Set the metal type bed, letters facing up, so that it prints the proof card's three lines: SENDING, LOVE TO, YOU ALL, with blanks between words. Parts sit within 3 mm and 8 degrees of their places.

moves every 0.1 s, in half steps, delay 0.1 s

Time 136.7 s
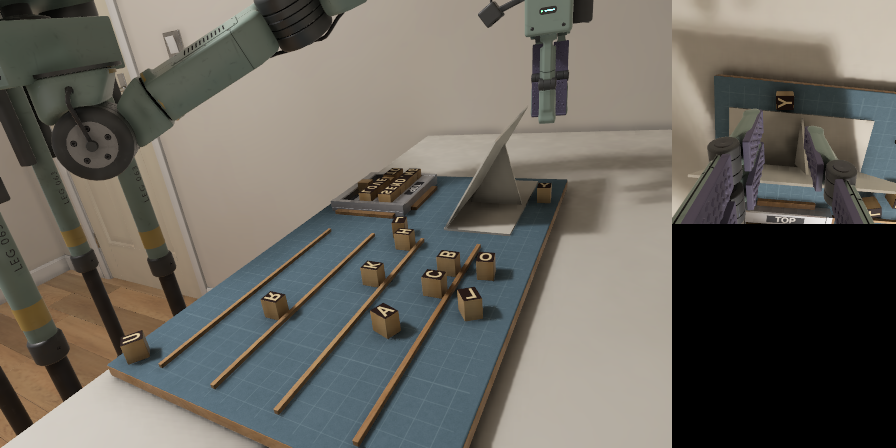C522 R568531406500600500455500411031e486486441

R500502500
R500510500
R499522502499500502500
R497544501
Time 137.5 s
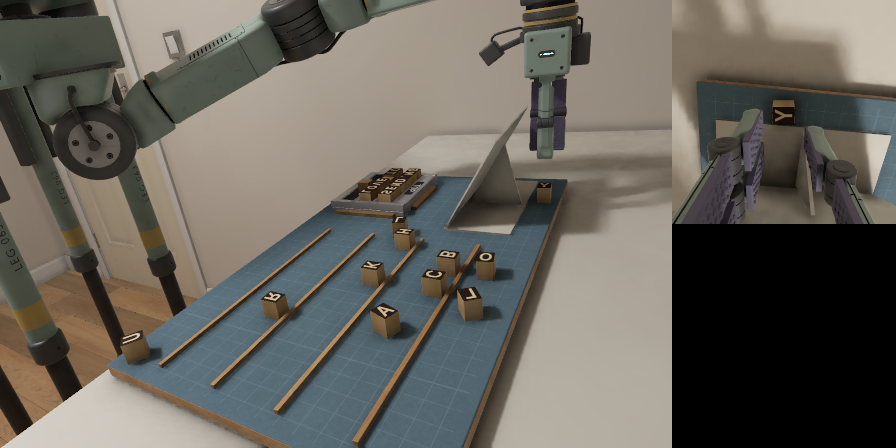C522 R567545406499600500455499411031e487491446

R497532501
R498514499
hold
hold
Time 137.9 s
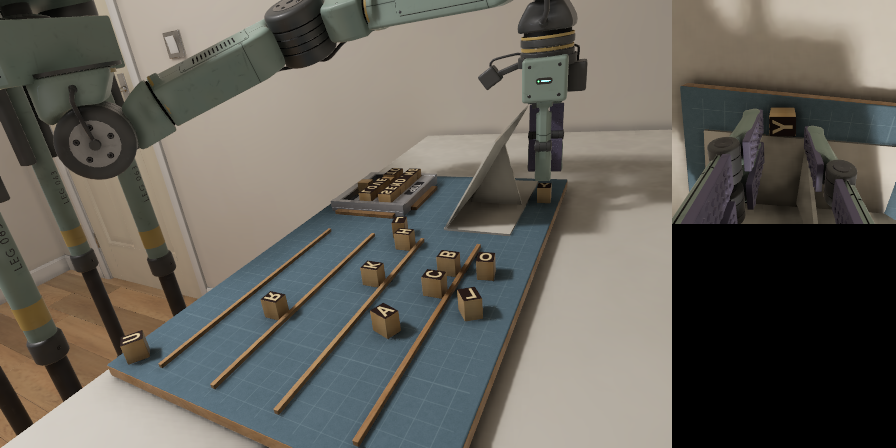C522 R567551406499600500455499411031e487494448

hold
R510482497
R521464491
R530448483503500499500
R537438480
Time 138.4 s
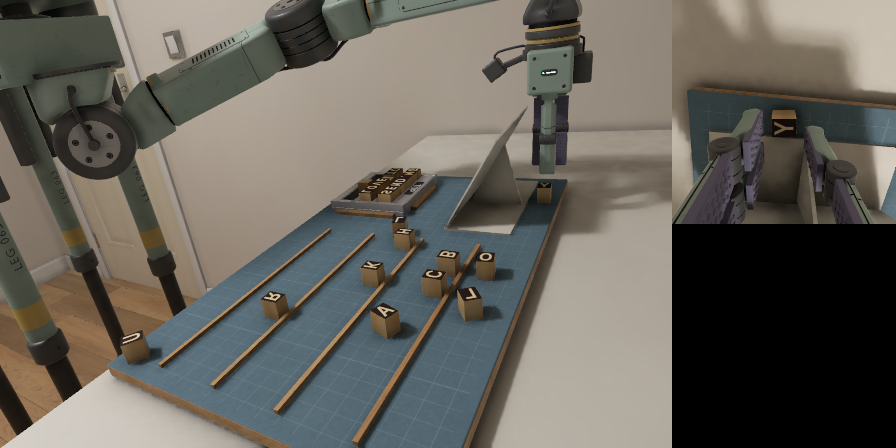C522 R569548405499600499455499411031e488494445

R542442479
R532464482
R515486488501500498500e499520399
Re497508463
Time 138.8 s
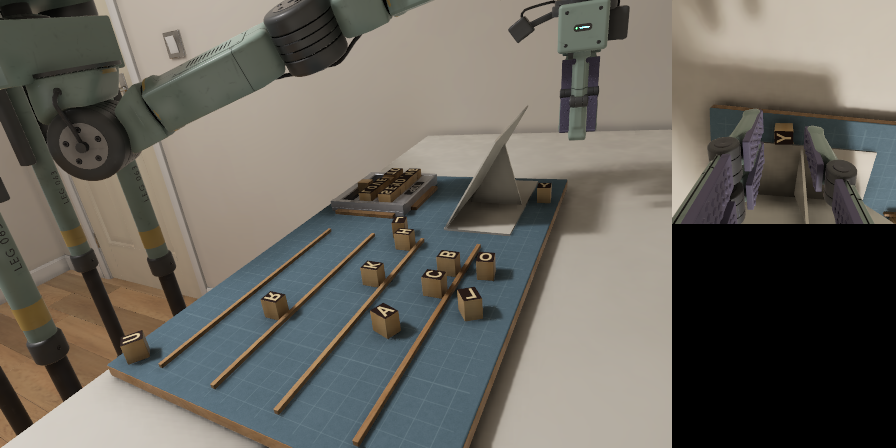C522 R576537401499600500455499411031e490496419

hold
hold
hold
hold
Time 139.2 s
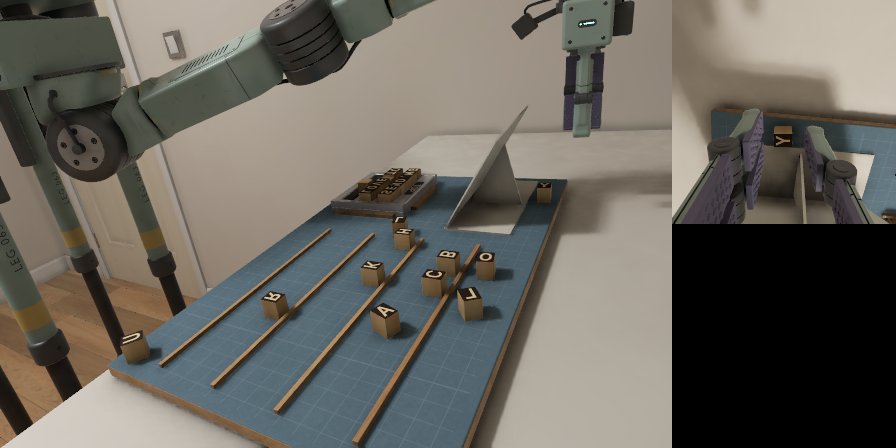C522 R577536401500600500455500411031e490497414

R496510505e504484557
R491518507e503478597
R482528515e500480604
R471544515
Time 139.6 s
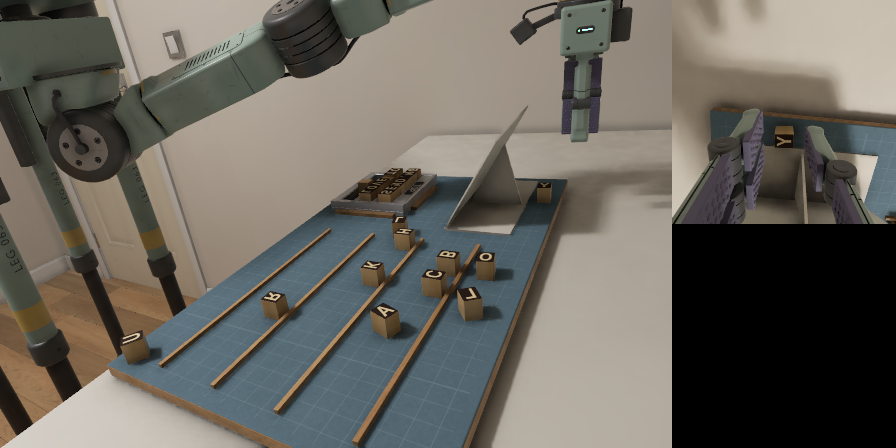C522 R576538402500600501455501411031e490495424

R460560521
R465552521
R474538514
R485522505
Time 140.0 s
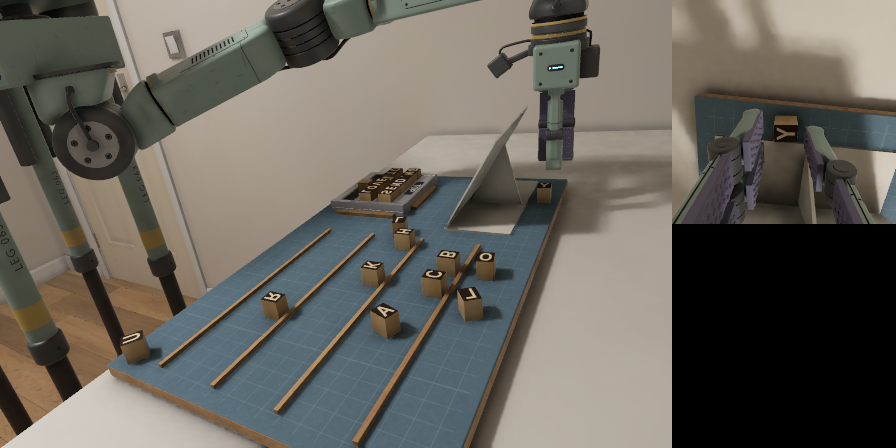C522 R569548406501600501455501411031e488493445

R495508502
R500500500499500502500
R500500500
hold
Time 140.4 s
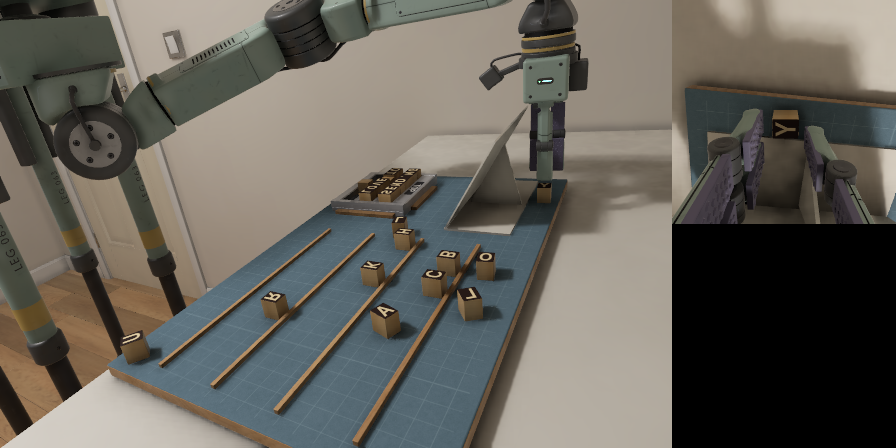C522 R567551406500600500455500411031e487494448

R500498500
R500484500
R500464500
R500436500e494470483
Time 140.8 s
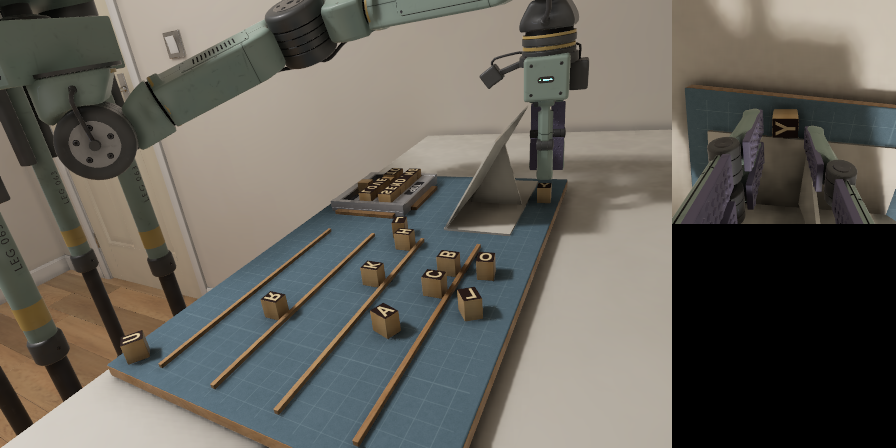C522 R567550406500600500455500411031e487494448

R500414500e493462474
R500418500e493470474
R500444500e497482480
R500474500e498490489
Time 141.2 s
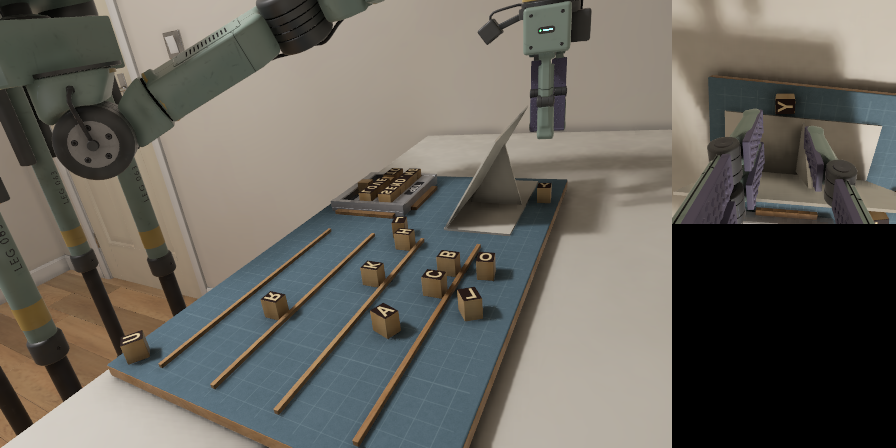C522 R567534406500600500455500411031e486487443

R500490500
hold
hold
R500522500498500499500
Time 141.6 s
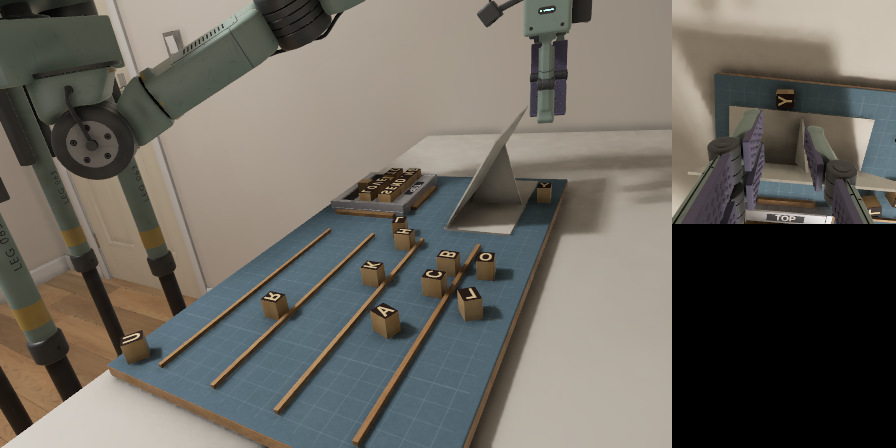C522 R567531406500600500455500411031e486486442

R498540499
R498548499
R500546500
R500546500
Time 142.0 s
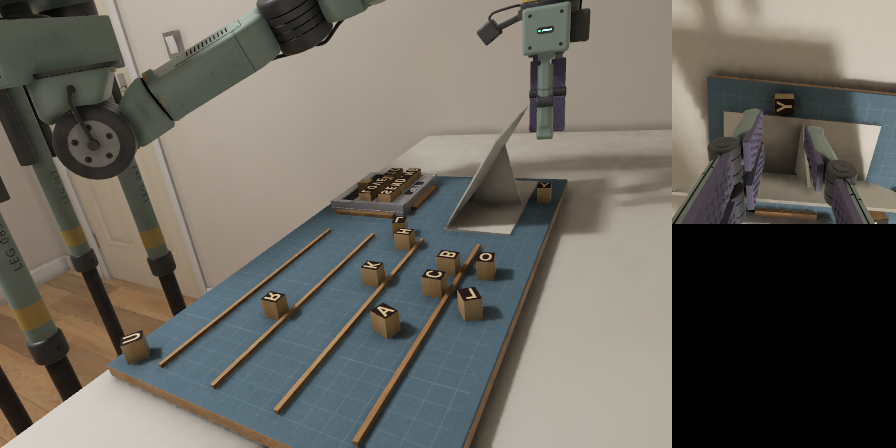C522 R567538406500600500455500411031e486488445

R500546500e503514510
R500548500e503514510
R500548500e502518511
R500542500e503516510
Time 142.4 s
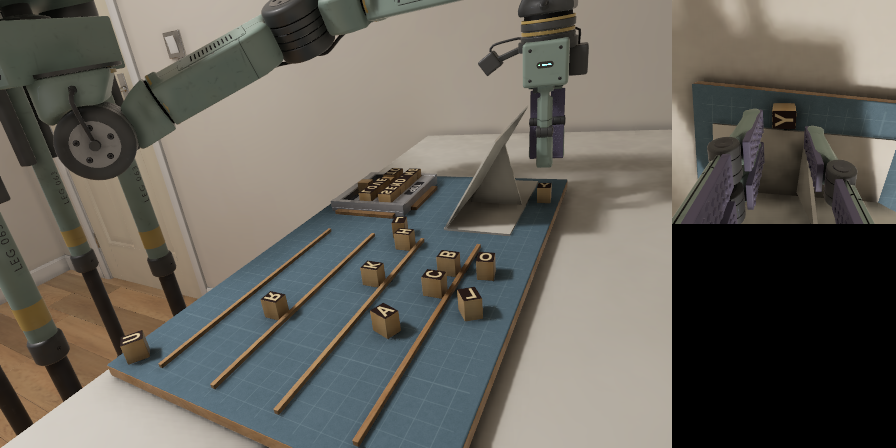C522 R567548406500600500455500411031e487492448

R500534500
R500524500
R500516500
R500508500
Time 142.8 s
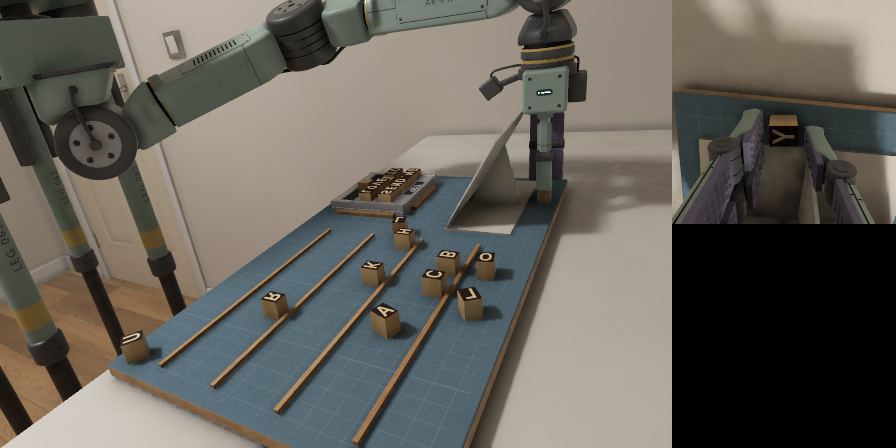C522 R567555406500600500455500411031e487495449

hold
hold
R500500500500500500483
hold
hold
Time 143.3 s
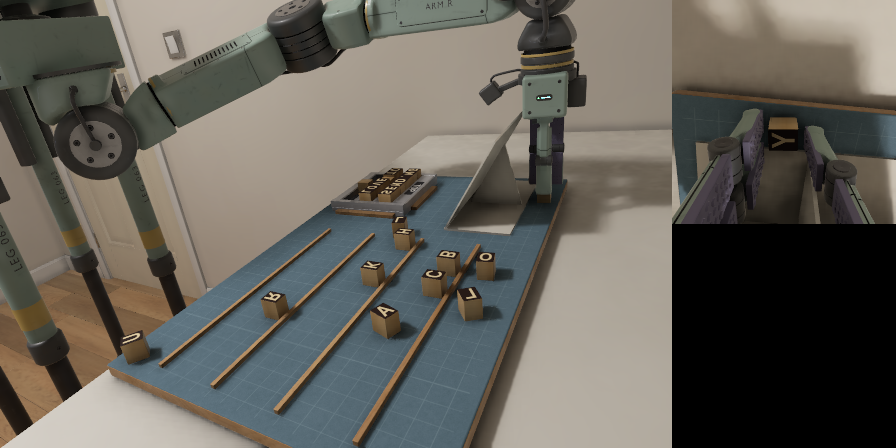C522 R567556406500600500455500411031e488496449

hold
hold
hold
hold
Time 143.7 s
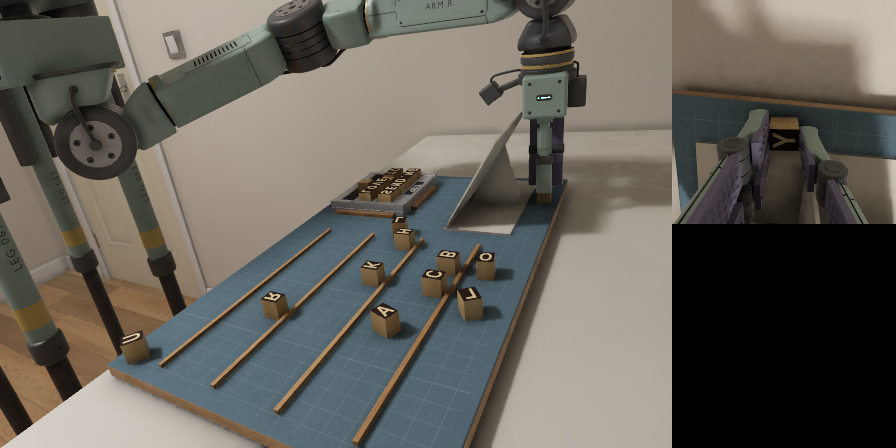C522 R567556406500600500455500411022e488496449

hold
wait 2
R500484500
R500462500
R500432500
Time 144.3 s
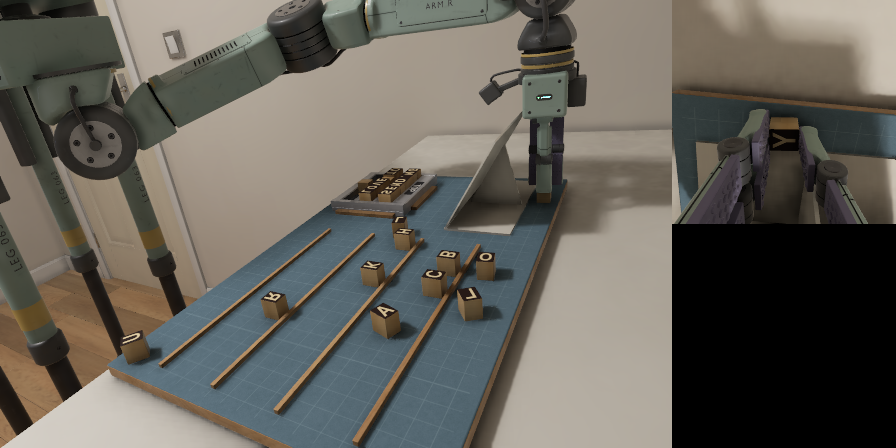C522 R567555406500600500455500411021e487495449

R500410500e494462476
R497398501500502500500e493456472
R490398503500506500500e492456476
R473400509502518501500e481454499
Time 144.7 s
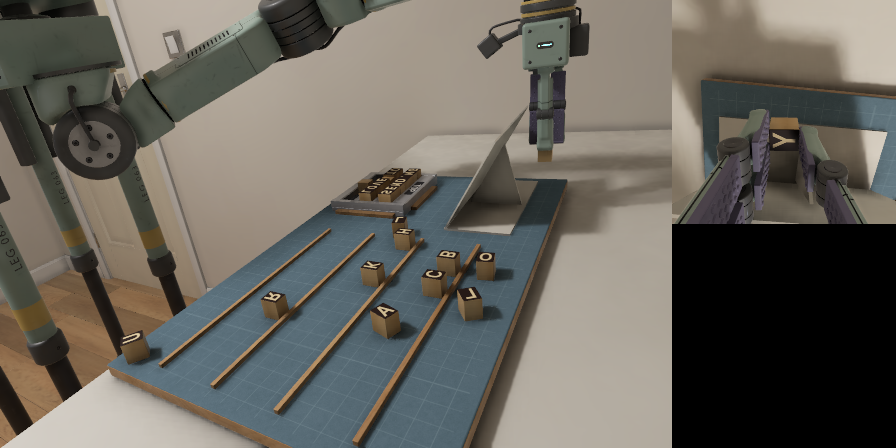C522 R567538406500600499454500411021e486488446

R450408515502534501500e469450531
R420438526499554502500e460466579
R400468535499568502500e452482608
R384500542499580502500e448512628
